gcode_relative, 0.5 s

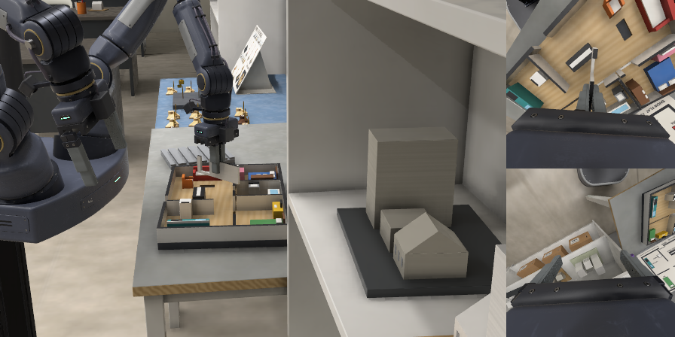R 369 -370 339, 19 20 -96, 0 98 21, 110. L 377 221 122, 0 0 -100, 47 88 0, 5. Base. Camera 888 -1392 709, -24 91 -33, 97 25 -2

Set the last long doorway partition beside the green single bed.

T2 G91 G1 X52.8 Y-85.4 Z2.1 A0.0 B0.1 C-34.2 S0.0
